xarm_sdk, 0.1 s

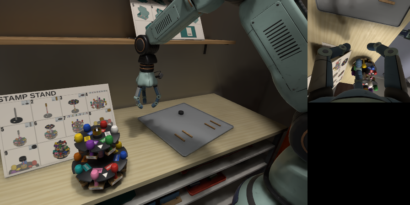R 525 59 199, -1 1 -100, -92 40 1, 48, tips 0 -32 146, 28 16 146, -28 16 146. Base. Camera 21 451 493, 69 -60 -41, -65 -76 3
arm.set_servo_cartesian([524.8, 59.2, 198.8, 179.4, 0.4, -113.7])
arm.set_gripper_position(285)
arm.move_thumb(0.0, -31.6, 146.3)
arm.move_index(27.6, 15.9, 146.3)
arm.move_middle(-27.7, 15.8, 146.4)
base.move(0.0, 0.0, 0.0)

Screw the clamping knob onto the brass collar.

arm.set_servo_cartesian([536.1, 5.9, 177.8, 179.8, 0.1, -118.7])
arm.move_thumb(0.0, -31.7, 146.2)
arm.move_index(27.8, 15.8, 146.2)
arm.move_middle(-27.9, 15.8, 146.3)
